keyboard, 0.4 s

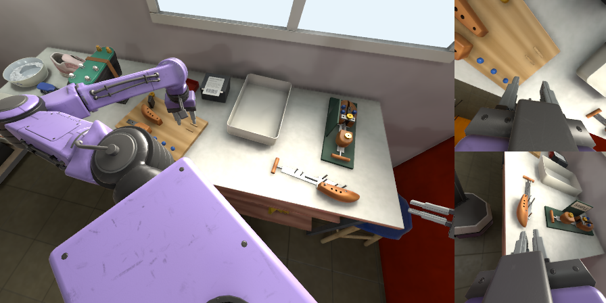R 547 563 122, -64 56 52, 20 -53 82, 14. L -154 573 450, 0 100 0, 99 0 10, 46. Base. Head 48 61. Camera 698, 0 88 48, 100 0 0

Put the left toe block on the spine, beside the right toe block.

L> a73 f7 w34 q16
